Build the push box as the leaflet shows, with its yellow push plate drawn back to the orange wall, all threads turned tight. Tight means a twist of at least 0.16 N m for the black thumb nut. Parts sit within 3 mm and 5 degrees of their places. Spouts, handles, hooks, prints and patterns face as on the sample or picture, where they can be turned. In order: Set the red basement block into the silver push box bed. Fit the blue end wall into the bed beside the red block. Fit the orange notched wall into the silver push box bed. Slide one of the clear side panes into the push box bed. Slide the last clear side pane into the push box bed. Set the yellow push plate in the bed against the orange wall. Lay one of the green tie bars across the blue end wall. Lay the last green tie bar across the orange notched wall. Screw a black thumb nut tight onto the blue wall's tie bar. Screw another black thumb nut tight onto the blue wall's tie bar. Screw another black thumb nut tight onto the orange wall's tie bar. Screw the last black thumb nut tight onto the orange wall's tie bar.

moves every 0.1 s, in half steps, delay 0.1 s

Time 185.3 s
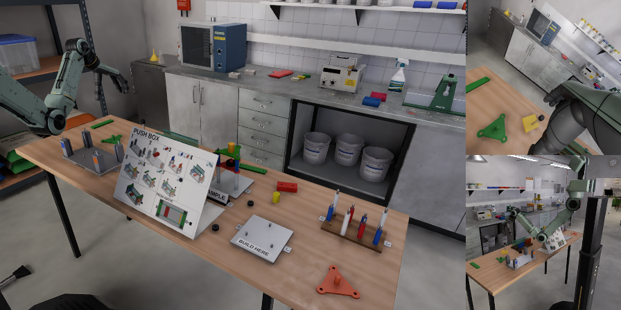C530 R355614594500600500551500586115t519487648i527625649m505626650r484626645e334611499

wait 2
Ri501500500m501500500r500488501
Ri502500500m502500500r500451492
Ri503500500m502500500r502430465
Rm502500500r503441438
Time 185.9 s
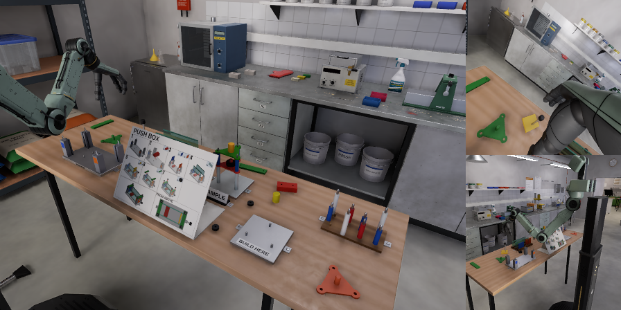C530 R355614594500600500551500586115t519487648i529625649m507626650r483591643e334611499

Rr504473445
hold
Rr500500491
hold
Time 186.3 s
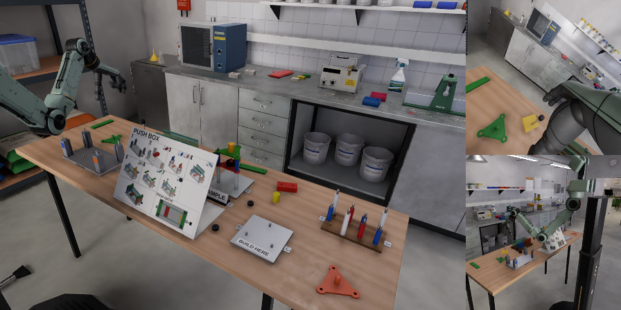C530 R355614594500600500551500586115t519487647i530625649m508626650r487548580e334611499

R500494500
R500480500e500482500
R500464500e500464500
R500454500e500456502
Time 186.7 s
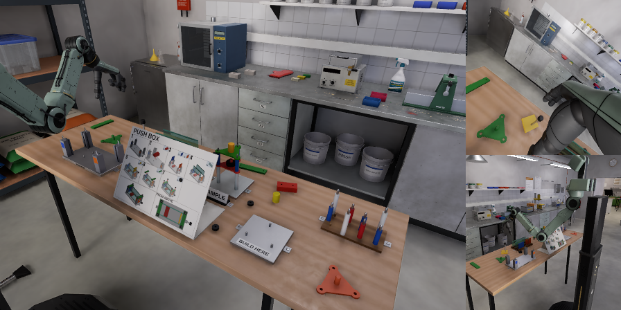C530 R355610594500600500551500586115t519487647i530625649m508626650r487548580e334607499

R500452498e500456504
R500456500e500458502
R500468500e500464496
R500486500e500478494
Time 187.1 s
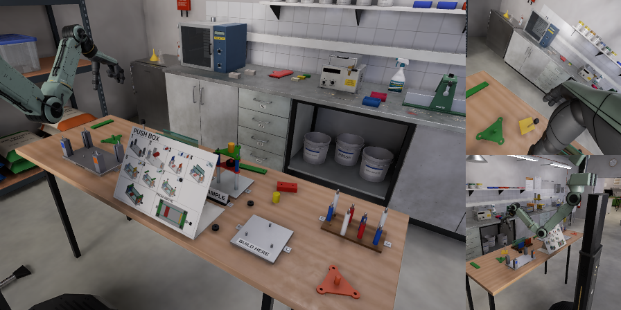C530 R355600593500600500551500586115t519487647i530625649m508626650r487548580e334597499

hold
hold
hold
hold
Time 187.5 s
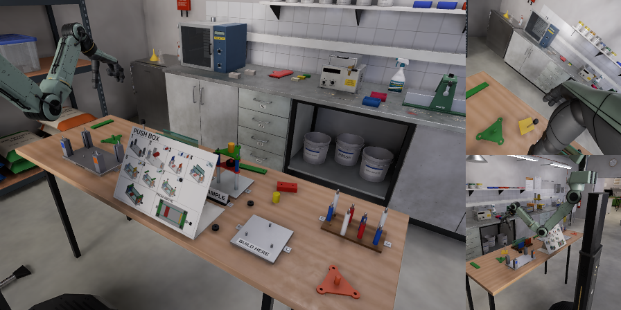C530 R355600593500600500551500586115t519487647i530625649m508626650r487548580e334597499

R486500488502496500500t500501501i500496501m500499500
R468504474504494498500t500505501i500493501m500495500
R446508460504490496500m500492500
R430508450506486496500t500505501i500496500m500495500
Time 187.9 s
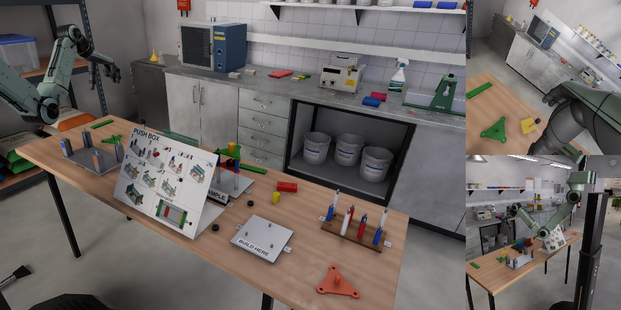C530 R351601590501600502548498588112t519489648i530619650m508623650r487548580e333599496

R424510442506484496500i500497500m500495500
R420510438506482496500
R420512438506482498500t500501500
R420512440506482498500
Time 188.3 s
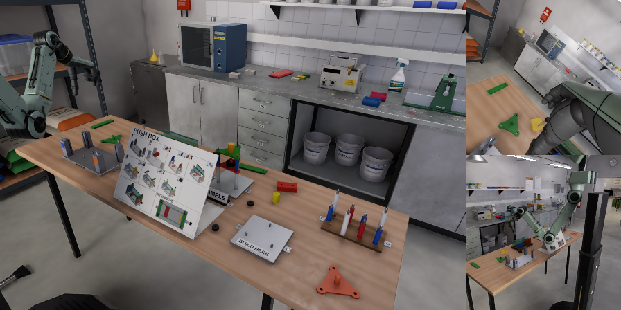C530 R331603575504600509535490593103t519494649i530615650m508616650r487548580e324609479

R420512438506482496500
R418512438506482496500t500501500i500501500
R418512440506482498500t500506501i500497500m500496500r500500499
R420512440506484498500t500501500i501500500m500499500r499500500
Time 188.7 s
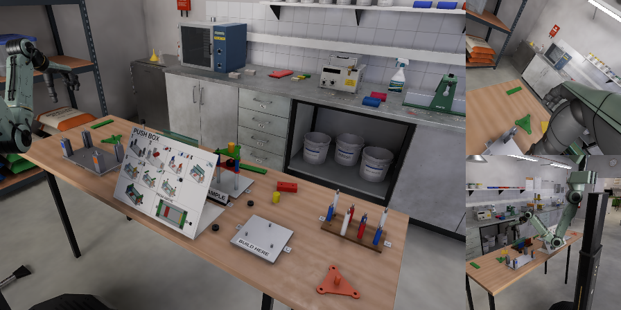C530 R316605564506599514523485596102t519495649i530616650m508616650r487548580e321613467

R420512438506482496500t500502500m500498500r499500500
R420512438506482496500t500499499i500502500m500502500r500500501
R420512438506482498500
R418512440506482498500
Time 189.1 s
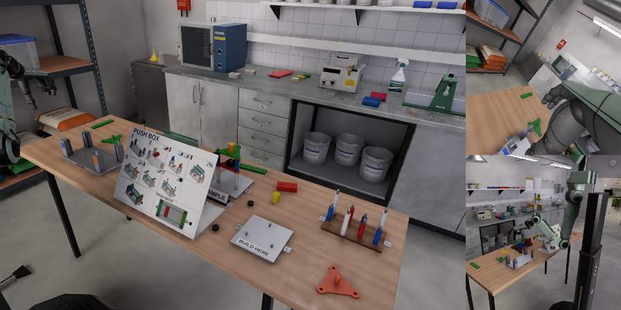C530 R296608548507597522508478597099t520497649i531616650m508615650r486548580e320617449

R418512440506482496500
R420512440506482496500
R426510444506484498500
R434510448506486498500
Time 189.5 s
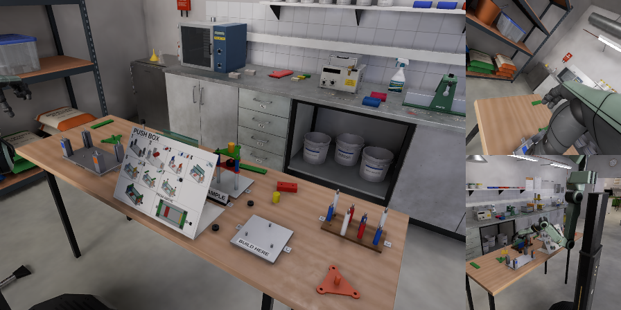C530 R280610537507596527496473596100t520497649i531616650m508616650r487548580e322618441

R450508462504488500500
R466506476500492500500
R484504490500496500500
hold
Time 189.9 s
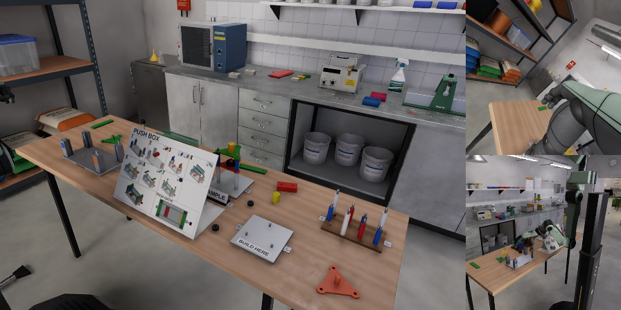C530 R270611529506595531489470595100t520497649i531616650m508616650r487548580e324618437

R500500500
hold
hold
B500500498
B499500493
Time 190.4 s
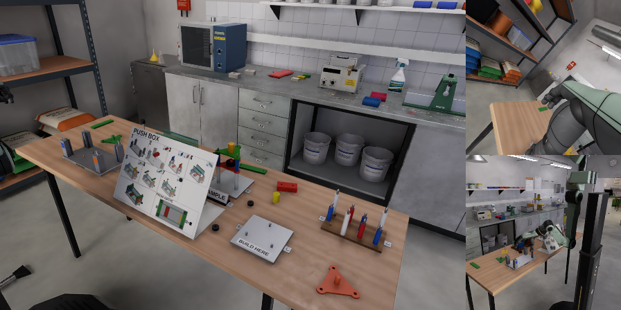C530 R270612529506595531488470595100t520497649i531616650m508616650r487548580e325618437

B498500488
B498500483
B498500479
B497500474
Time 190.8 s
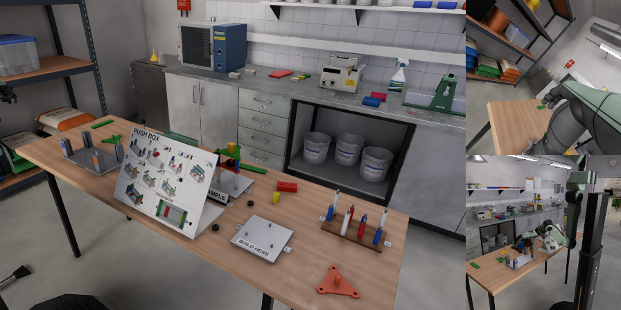C530 R273612530507595531491470595100t520497649i531616650m508616650r487548580e325618436

R502500502 B496500470
B496500466
B496500462
B495500458
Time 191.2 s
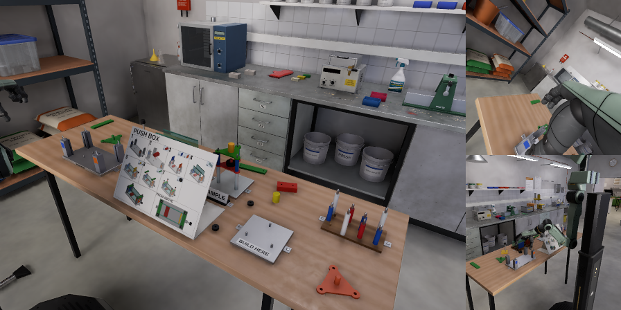C530 R284612533510595530502470595100t520497649i531616650m508616650r487548580e326618433

B494500455
B494500451
B494500448
B493500444
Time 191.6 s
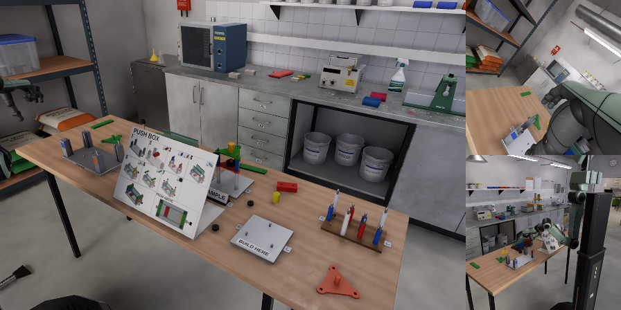C530 R300612534514595528515470594100t520497649i531616650m508616650r487548580e326618429

R502500500 B492500442
B492500439
B493500437
B492500435
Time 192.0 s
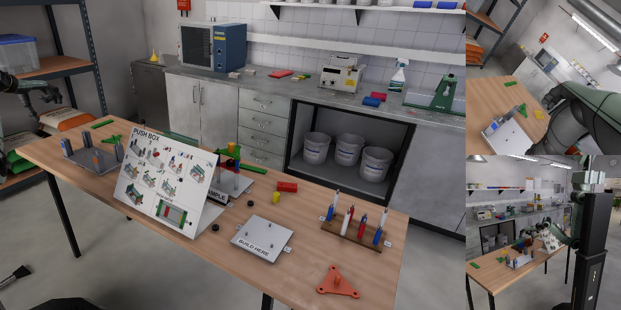C530 R319612532519595525532470590100t520497649i531616650m508616650r487548580e326618424

B492501434
B492501432
B492501432
B491501431
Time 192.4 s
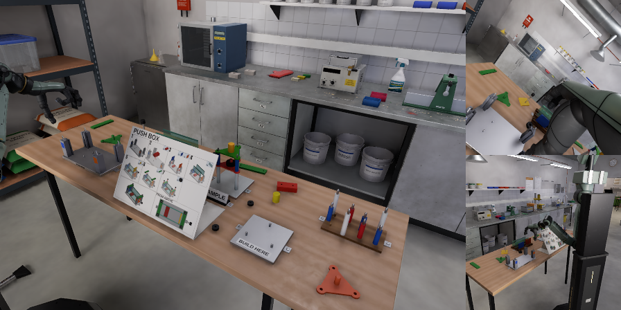C530 R340612526524595520550470581100t520497649i531616650m508616650r487548580e325618419

B491501431
B491501431
B491501431
B492501432
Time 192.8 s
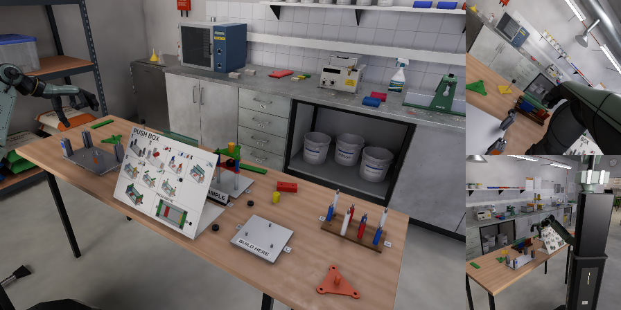C530 R360612515528595515567470568100t520497649i531616650m508616650r487548580e322618414

B492501433
B492501434
B492501436
B492501438
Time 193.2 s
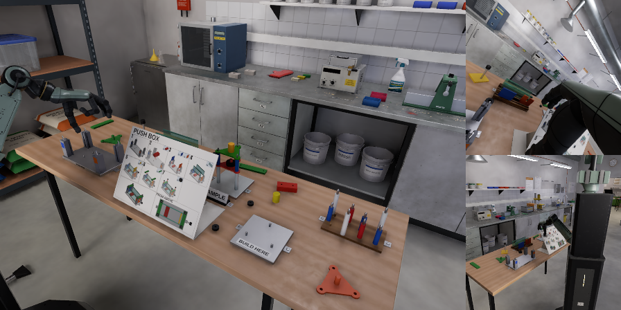C530 R377612500530595509579470553100t520497649i531616650m508616650r487548580e318618410

B493501439
B493501442
B493501445
B494500449
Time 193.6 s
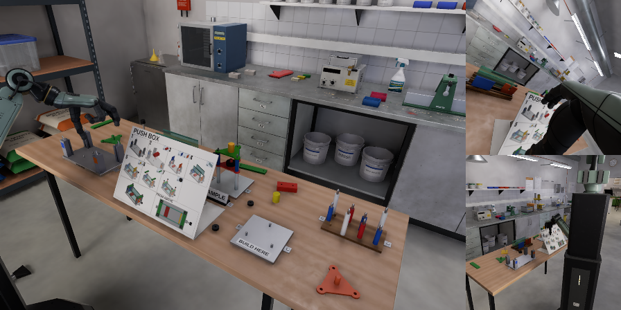C530 R389612485531595503588470537100t520497649i531616650m508616650r487548580e314618407

B495500451
B494500454
R500500500 B495500458
B496500462
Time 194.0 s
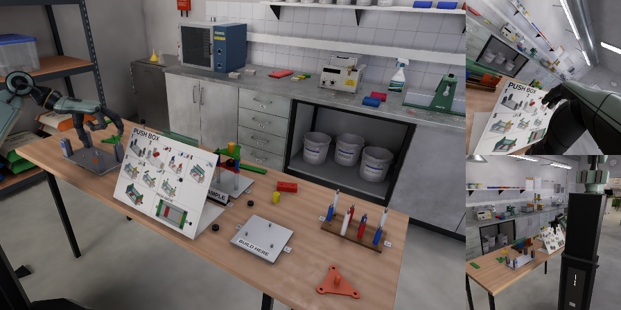C530 R396612471531595498592470524100t520497649i530616650m508616650r487548580e311618405

B496500466
B496500470
B497500474
B498500479
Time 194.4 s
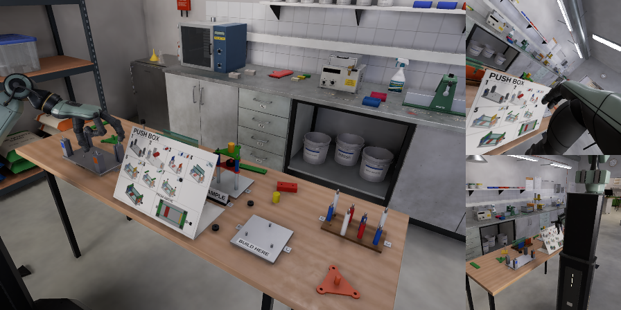C530 R400612462531595495594470515100t520497649i530616650m508616650r487548580e309618404

R500500502 B498500484
R500500502 B498500488
B499500493
hold
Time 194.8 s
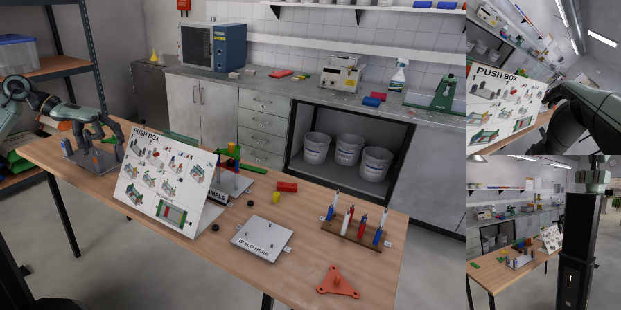C530 R401612457531595494595470510100t520497649i530616650m508616650r487548580e308618403

hold
hold
hold
hold
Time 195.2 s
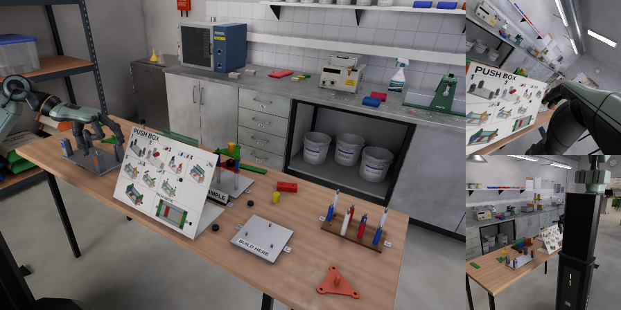C530 R401612456531595494595470510100t520497649i530616650m508616650r487548580e308618403

hold
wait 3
B501500500
B504500499
B509500499
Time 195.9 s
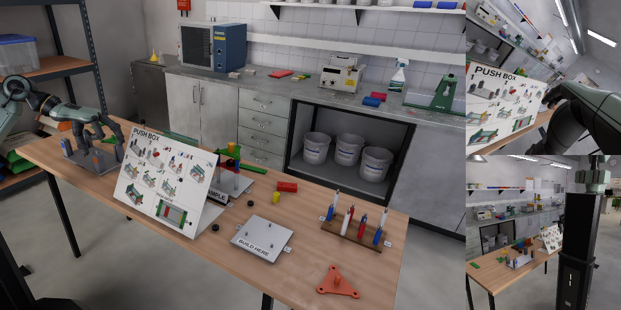C530 R402612456531595493595470510100t520497649i530616650m508616650r487548580e309618403

B514500500
B518500500
B522500500
B527500499
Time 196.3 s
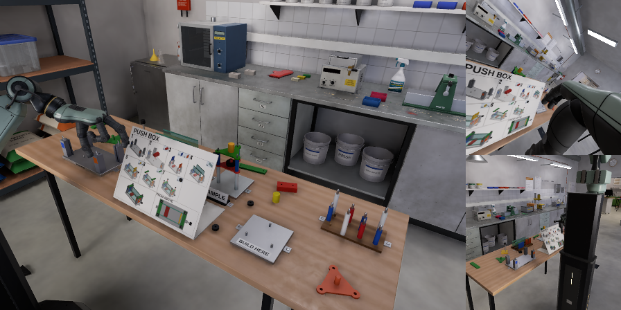C530 R408612452531595494595470510100t520497649i530616650m508616650r487548580e315618399

B532500499
B535500499
B539500500
B543500500
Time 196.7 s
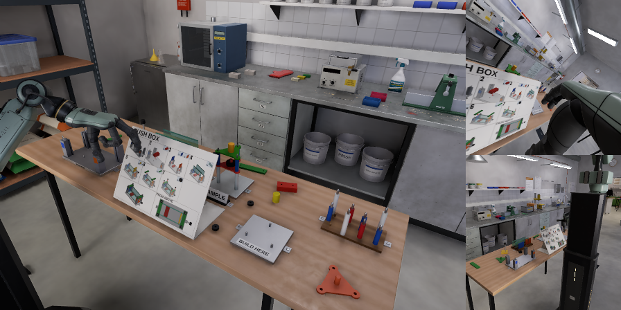C530 R422612444531595494595470510100t520497649i530616650m508616650r487548580e328618391

B546500500
B549500500
B552500500
B555500500
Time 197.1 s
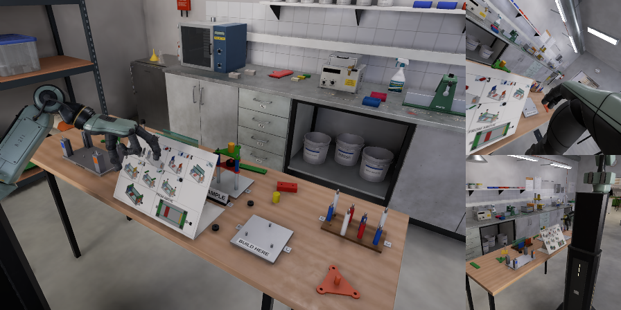C530 R440612433531595494595470510100t520497649i530616650m508616650r487548580e347618379

B557500500
B560500500
B562500500
B563500500
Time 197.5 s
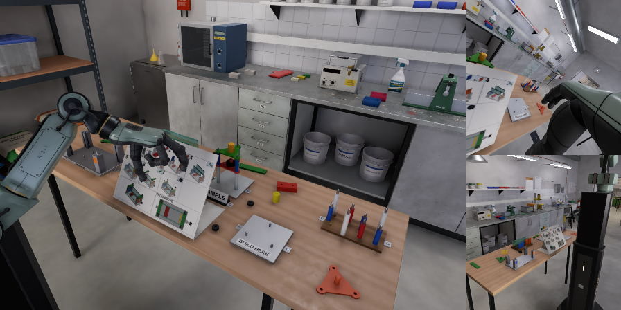C530 R463612419531595494595470510100t520497649i530616650m508616650r487548580e370618365

B563500500
B564500500
B565500500
B566500500
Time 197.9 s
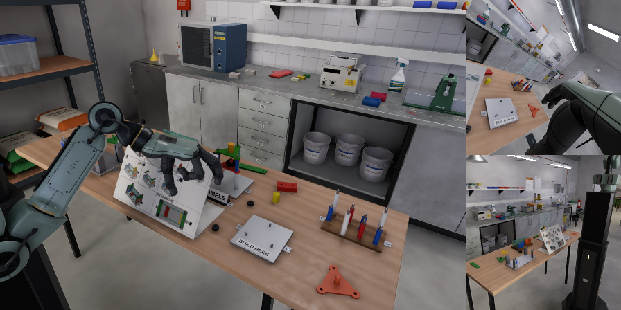C530 R484612405531595494595470510100t520497649i530616650m508616650r487548580e388618354

B565500501
B565500501
B564500500
B563500500
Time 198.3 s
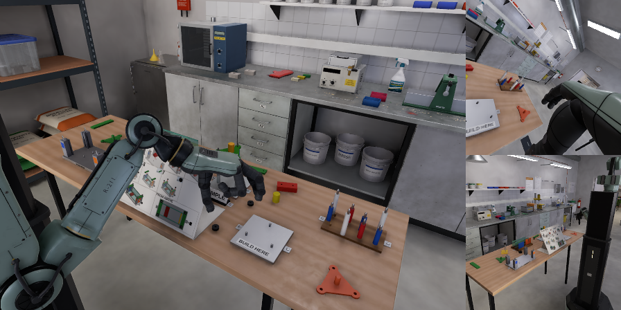C530 R512612388531595494595470510100t520497649i530616650m508616650r487548580e419618335

B561500500
B559500500
B557500500
B555500500
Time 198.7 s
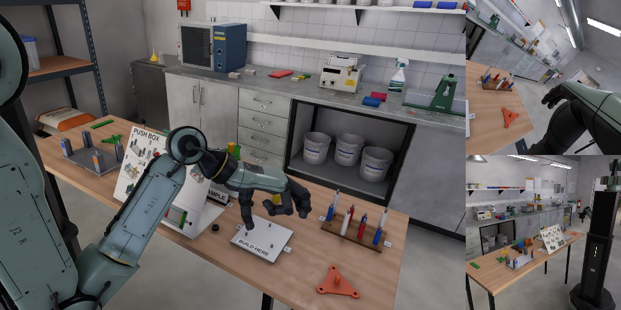C530 R535612374531595494595470510100t520497649i530616650m508616650r487548580e442618321

B553500500
B550500500
B546500500
B542500500
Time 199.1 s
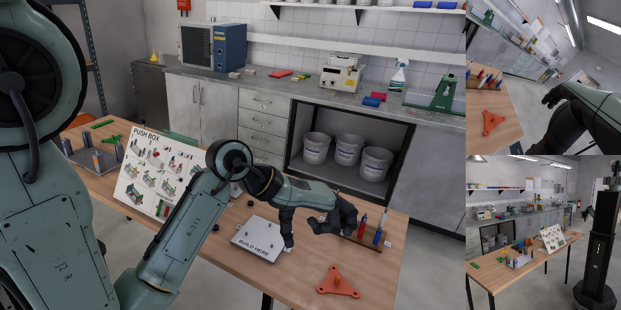C530 R554612362531595494595470510100t520497649i530616650m508616650r487548580e461618309

B539500500
B535500500
B531500500
B527500500
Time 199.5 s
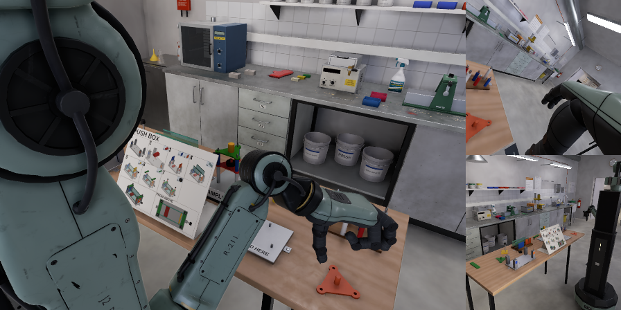C530 R568612354531595494595470510100t520497649i530616650m508616650r487548580e474618301

B523500500
B518500500
B514500500
B509500501
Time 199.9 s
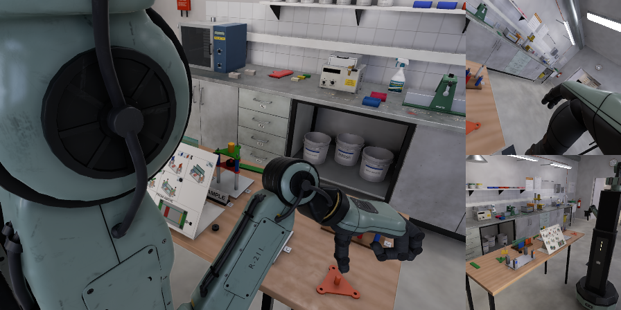C530 R575612349531595494595470510100t520497649i530616650m508616650r487548580e482618296

B504500501
hold
hold
hold
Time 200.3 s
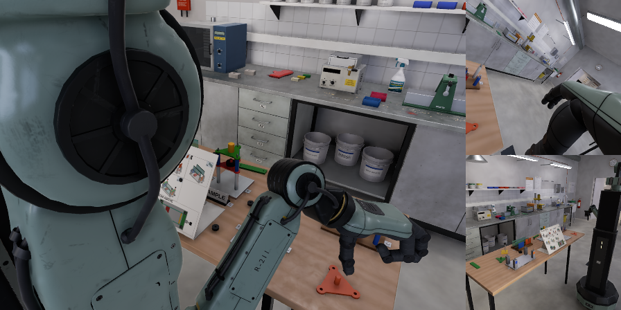C530 R576612349531595494595470510100t520497649i530616650m508616650r487548580e483618296

hold
hold
hold
hold
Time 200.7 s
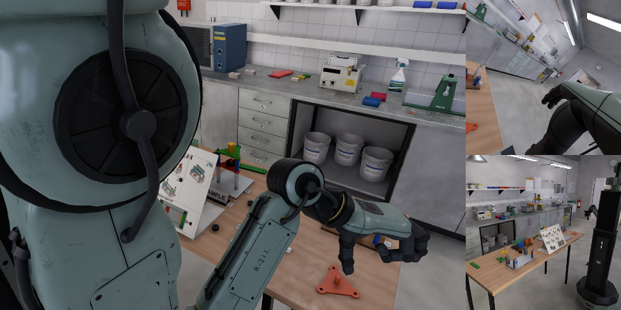C530 R576612349531595494595470510100t520497649i530616650m508616650r487548580e483618296

hold
hold
hold
hold
B502500501
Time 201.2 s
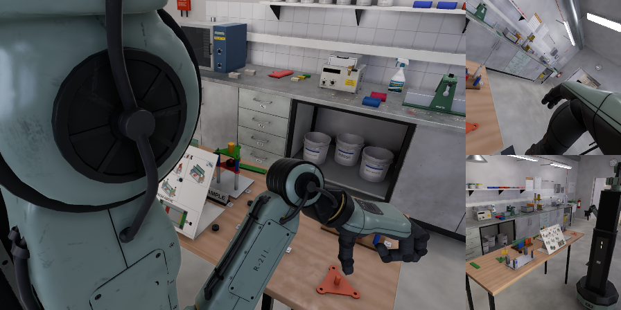C530 R576612349531595494595470510100t520497649i530616650m508616650r487548580e483618296

B507500506
B514500512
B522500519
B530501525
